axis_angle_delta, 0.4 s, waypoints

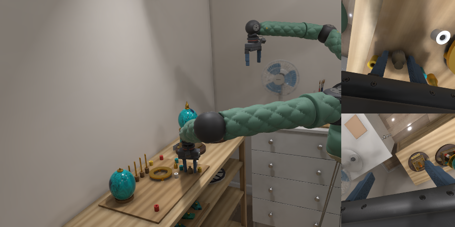R 726 -142 1329, 0 0 -100, 0 100 0, 110. L 715 477 850, 0 0 -100, 87 49 0, 42. Base. Camera -373 1497 1644, 73 -62 -30, -67 -74 -9

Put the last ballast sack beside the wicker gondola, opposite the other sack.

right position: 0.0 0.0 0.0
left position: 0.1 0.0 0.7; gripper: 2.2
base: 0.0 0.0 0.0
